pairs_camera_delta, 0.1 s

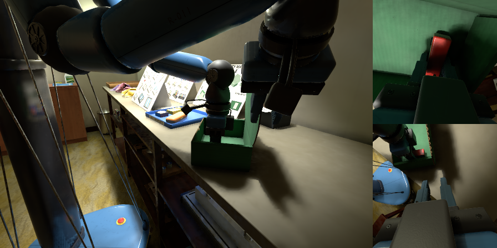R 136 -18 315, 14 56 82, 97 7 -22, 24. L 85 85 544, 0 95 32, -23 31 -92, 32. Base. Camera 272, 0 -95 -32

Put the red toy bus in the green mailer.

R: position x=+0 y=+0 z=+0 | L: position x=+0 y=+0 z=+0 grip=+15 | base forward=+0 left=+0 turn_left=+0.0
